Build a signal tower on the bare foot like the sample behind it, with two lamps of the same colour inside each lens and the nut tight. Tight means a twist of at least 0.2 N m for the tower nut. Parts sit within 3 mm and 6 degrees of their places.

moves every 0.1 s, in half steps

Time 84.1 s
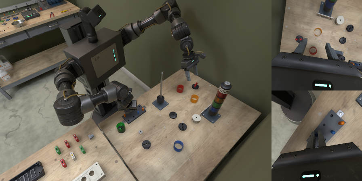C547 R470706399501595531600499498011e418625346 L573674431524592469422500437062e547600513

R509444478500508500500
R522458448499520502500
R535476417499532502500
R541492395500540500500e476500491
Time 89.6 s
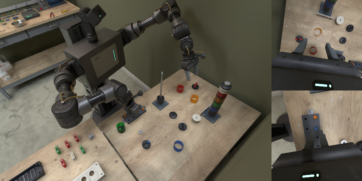C547 R481704394523595521569500428020e415627345 L573674431524592469422500437062e547600513

R507516506
R512530514
R518538518499500502500
R516532515
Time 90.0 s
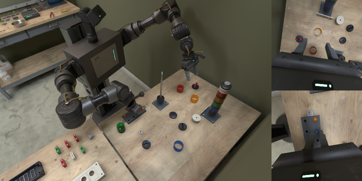C547 R483709396522595521569500428020e419630346 L573674431524592469422500437062e547600513

R510520509
hold
hold
hold
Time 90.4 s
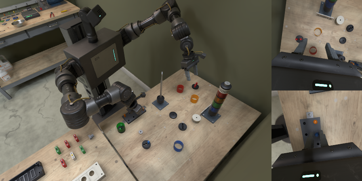C547 R484711397522595521569500428020e421632347 L573674431524592469422500437062e547600513

hold
R500500500500500500480
hold
hold
hold
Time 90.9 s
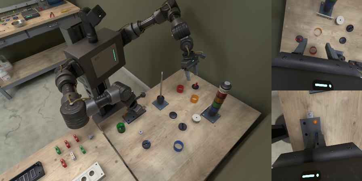C547 R484711397522595521569500428011e421632346 L573674431524592469422500437062e547600513

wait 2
R500480500
R500460500
R500444492500504500500
R501444475500508500500
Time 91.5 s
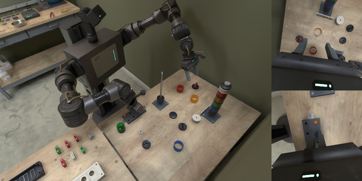C547 R484705397522595521569500428011e420628347 L573674431524592469422500437062e547600513

R502458438500518500500e463470491
R504476403500526500500
R502492380500532500500
R502498373500534500500
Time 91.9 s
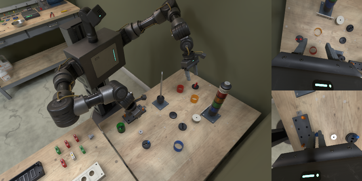C547 R485699380525595518557501418011e411625344 L573674431524592469422500437062e547600513

R503500371498536499500
R504500374498534499500
R503500376498534499500
R502504380498534499500
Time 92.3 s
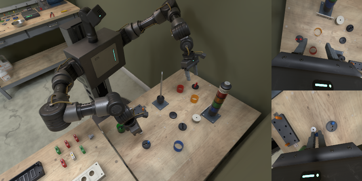C547 R485699355529595512536500407011e405626341 L573674431524592469422500437062e547600513

R501522411498526499500
R501536446498514499500
R501532477498506499500
hold
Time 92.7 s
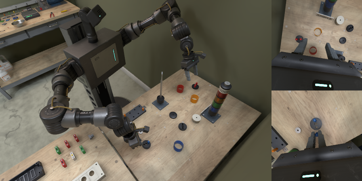C547 R485704342530595507524500403011e404630340 L573674431524592469422500437062e547600513

hold
hold
hold
hold
R502498501
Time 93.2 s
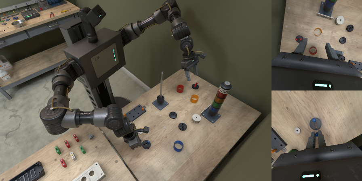C547 R485704342530595507524500403011e404630340 L573674431524592469422500437062e547600513

hold
hold
hold
R513504504
R527508508
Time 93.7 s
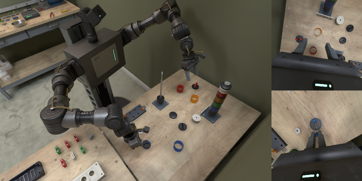C547 R486704343530595507524499403011e404630341 L573674431524592469422500437062e547600513

R528514510
R521516506
R510518503
R502518501
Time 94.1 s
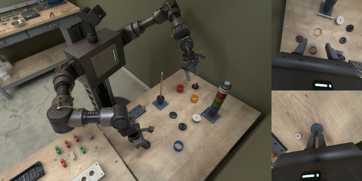C547 R491707344530595507524500403011e409632342 L573674431524592469422500437062e547600513

R498520499e502502501
R500518500e502502501
R499510502
hold
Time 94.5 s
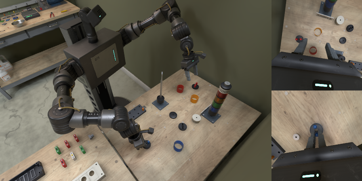C547 R491710344530595507524499403011e409633342 L573674431524592469422500437062e547600513

hold
hold
R500502500502500501510
R500502500502500501506
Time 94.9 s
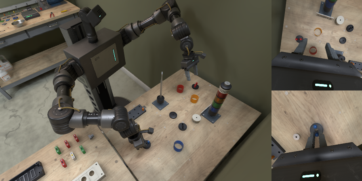C547 R491711344530595508524500403020e409633342 L573674431524592469422500437062e547600513

hold
hold
hold
hold
R502472499498502499540
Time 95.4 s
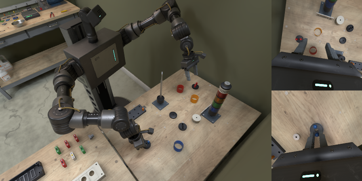C547 R491711344530595508524500403017e409633342 L573674431524592469422500437062e547600513

R507446498499506498540
R526444497500516492540
R544466499503528488540
R557486496503536484528
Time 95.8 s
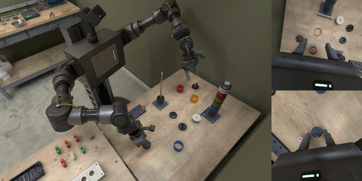C547 R495702344535594504514500401052e410629342 L573674431524592469422500437062e547600513

R561496493501540484500
R559502492499540483500
R558502494499538483500
R558500494497538480500
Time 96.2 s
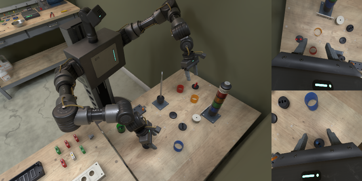C547 R507702342545589494487500401066e415633344 L573674431524592469422500437062e547600513

R557500492497538482500
R557500492495538482500
R557502492494538484500
R556502494492538483500
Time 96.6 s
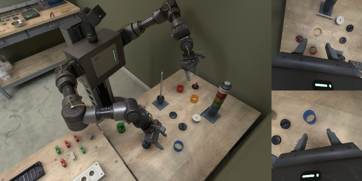C547 R518702340552583479462500408066e422636346 L573674431524592469422500437062e547600513

R555500491492540485500
R555500491490540485500
R553500491489538486500
R553500491488538486500
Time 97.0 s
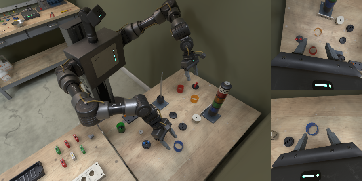C547 R529702339551576460439500421066e434639353 L573674431524592469422500437062e547600513

R548500491489536488500
R540500493490530491500
R529500494492522493500
R516500496495512496500
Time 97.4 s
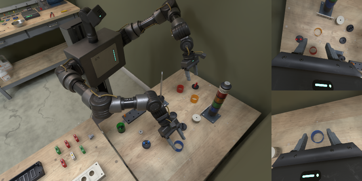C547 R537702337546569445423500436066e446641363 L573674431524592469422500437062e547600513

hold
hold
hold
hold
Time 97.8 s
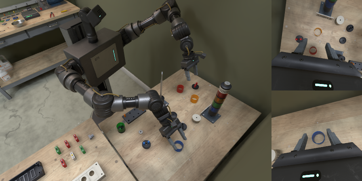C547 R538702337546569443422500437066e447641364 L573674431524592469422500437062e547600513

R498514501
R498530501
R498546501
R500548500499502498500
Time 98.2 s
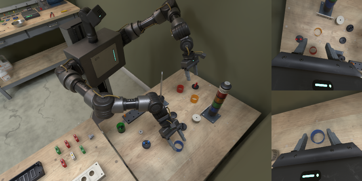C547 R538707337546569443422500437066e447644364 L573674431524592469422500437062e547600513

R500542500
R498534499500500500500
R500516500
R498508501
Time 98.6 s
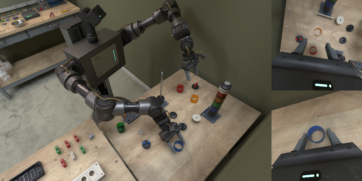C547 R538714337546568443422500437066e447649364 L573674431524592469422500437062e547600513

R499500502
hold
hold
R500500500500500500481
hold
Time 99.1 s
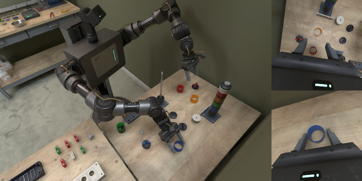C547 R538714337546568443422500437062e447649364 L573674431524592469422500437062e547600513

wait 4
R500498500500500500497
R500498500500500500497
R500498500500500500497
R500500500
hold
R500496500
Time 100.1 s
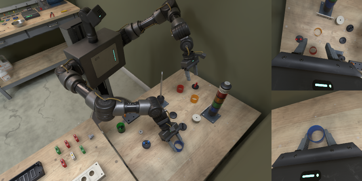C547 R538714337546568443422500437049e447649364 L573674431524592469422500437062e547600513

R498474499
R493450502
R472432504500498500500e475450478
R450432508500494500500
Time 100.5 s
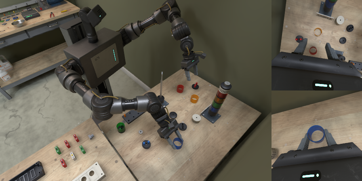C547 R535704338546568443423500437049e445644362 L573674431524592469422500437062e547600513

R420452510500490500500
R400476512500488500500
R388490513500488500500
R385494514500488500500
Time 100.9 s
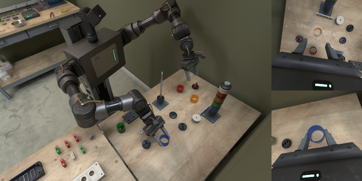C547 R515699340551568447428500431049e430638350 L573674431524592469422500437062e547600513

R385494516500488500500
R391496516500488500500e404488459
R415508512502490501500
R443520508501494502500
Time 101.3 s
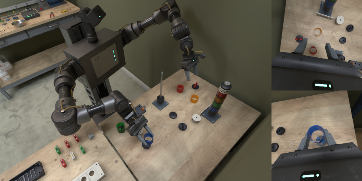C547 R497699343555568451433500425049e412637342 L573674431524592469422500437062e547600513

R474518503
R491510502
hold
hold
hold
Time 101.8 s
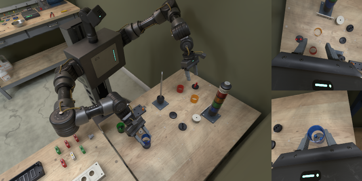C547 R494701343555568451434500425049e409638341 L573674431524592469422500437062e546600513

hold
R500508500
R500518500
R499530498501500498500
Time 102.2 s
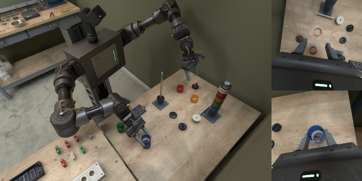C547 R495704343555568451434500425049e409639341 L573674431524592469422500437062e546600513

R499534498
R498532499
R499528502
R501522502
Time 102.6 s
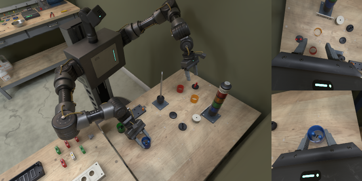C547 R494710343555568452434501425049e409644340 L573674431524592469422500437062e546600513

R500516500
R500508500
hold
hold
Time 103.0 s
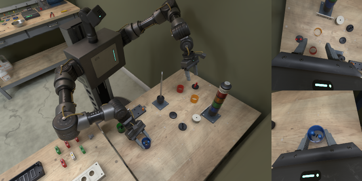C547 R494711343555568452434501425049e408645340 L573674431524592469422500437062e546600513

R500502500500500500508
hold
R500500500
hold
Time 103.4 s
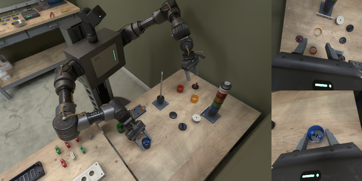C547 R494712343555568451434500425057e408646340 L573674431524592469422500437062e546600513

hold
hold
R500510500
R500518500499500502500
R500516500
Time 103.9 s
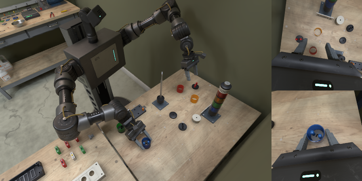C547 R494713343555568452434500425057e409647340 L573674431524592469422500437062e546600513

hold
R500500500
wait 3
R500500500500500500487
hold
hold
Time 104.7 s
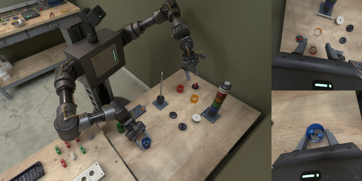C547 R495714343555568451434500425057e409647340 L573674431524592469422500437062e546600513

hold
hold
hold
hold
R500500500500500500493
R500500500500500500504
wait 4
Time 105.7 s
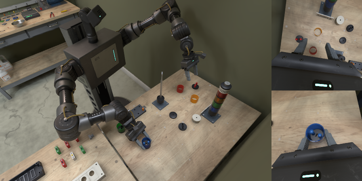C547 R495714343555568451434500425049e409647340 L573674431524592469422500437062e546600513

R500474500
R503446505
R508422515500498500500
R516414530500494500500e523420515
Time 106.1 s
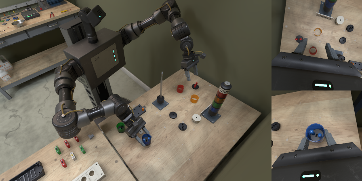C547 R495703345555568452434500424049e410642341 L573674431524592469422500437062e546600513

R528416548500492500500e538404526
R537420565500490500500e553394541
R541424579500488500500e554394549
R540426585500486500500e547400553
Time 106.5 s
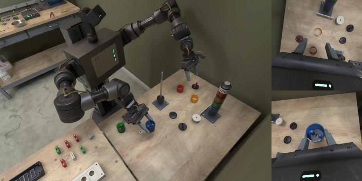C547 R503688358559568456440500420049e419622348 L573674431524592469422500437062e547600512

R535426587500484500500e540416554
R530428588500484500500e533418556
R526428589500484500500e526416560
R521428592500486500500e522422561
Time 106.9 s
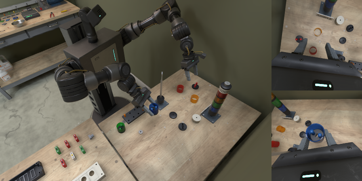C547 R508674375563568462449500414049e426605359 L573674431524592469422500437062e547600512

R514428592500486500500e517436555
R510426593500484500500e512442551
R504426591500484500500e504444549
R500426592500484500500e494432561
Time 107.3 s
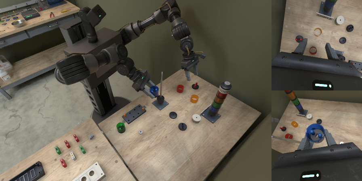C547 R510659393567568469458500409049e428592370 L573674431524592469422500437062e547600512

R495428593500486500500e484424568
R491428593500486500500e481430565
R485430594500486500500e482444555
R481434586502486501500e480452546
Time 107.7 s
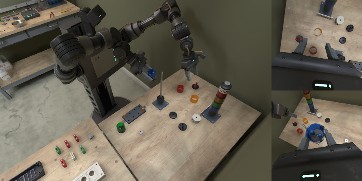C547 R508645412569568475467500406049e425579383 L573674431524592469422500437062e547600513

R483446572502488501500
R488458555500490500500
R493476529
hold
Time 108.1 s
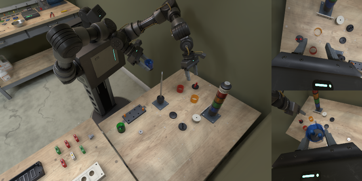C547 R506638421570568479472500404049e423573389 L573674431524592469422500437062e547600512

hold
hold
R500500500
R511500499
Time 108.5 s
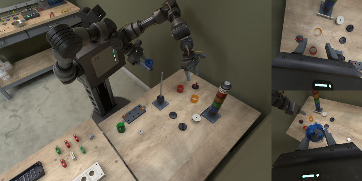C547 R506638421570568479472500404049e423573389 L573674431524592469422500437062e547600513

R531500493500502500500
R553500482500504500500
R569500477502506501500
R571502479
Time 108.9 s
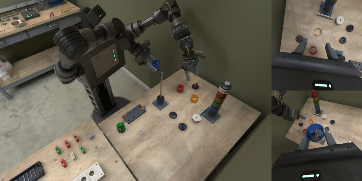C547 R517638418569569478469500405049e428576389 L573674431524592469422500437062e547600513

R560504482501504498500
R539506489
R518510495
R504514499
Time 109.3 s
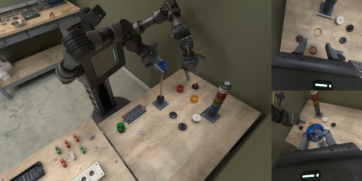C547 R524640416570568477468501405049e433579390 L573674431524592469422500437062e547600513

R498518499
R498516501
hold
hold
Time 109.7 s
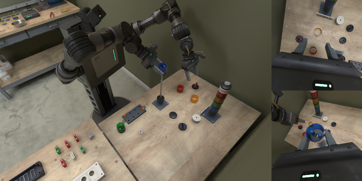C547 R524642416570568477468501405049e434581390 L573674431524592469422500437062e547600512

hold
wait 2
R500520500
R500542500e515512500
R500558500e521520500
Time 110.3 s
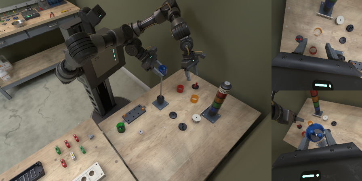C547 R524648416570568477468500405049e436582389 L573674431524592469422500437062e547600513

R498556499
R498558501
R498560501
R500574500
